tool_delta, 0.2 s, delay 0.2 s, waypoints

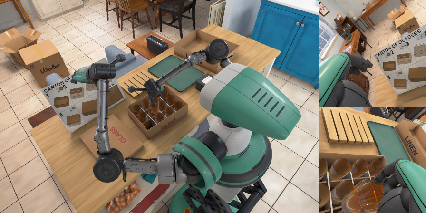R -75 824 765, 0 100 0, 4 0 100, 32, tips 15 14 124, 15 78 126, 6 45 63, -10 43 56, -22 42 51. L -315 574 627, -21 96 17, 76 27 -58, 96, tips 15 12 123, 21 -106 124, 4 -106 125, -13 -107 122, -28 -104 102. Base. Camera 1029, -4 75 66, 100 5 0

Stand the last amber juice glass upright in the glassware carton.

R528435500500500510485t501516498i502484497m500500500r500500500l500500501 L500500499500500500500t500500500 B500500500
